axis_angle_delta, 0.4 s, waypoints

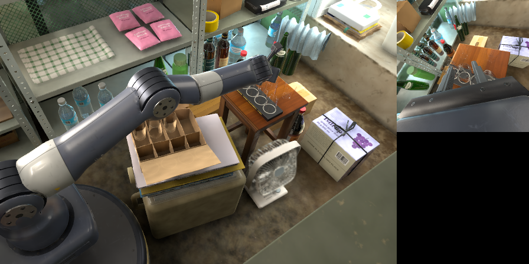R 887 -6 573, 69 33 -64, 43 -90 0, 43. Base. Camera 149 -454 1298, 42 43 -80, 75 -65 5

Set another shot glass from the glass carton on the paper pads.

position: -0.3 -0.1 0.8; rotation: -0.24 -0.15 0.96 0.5; gripper: 5.1
base: 0.1 0.0 0.0
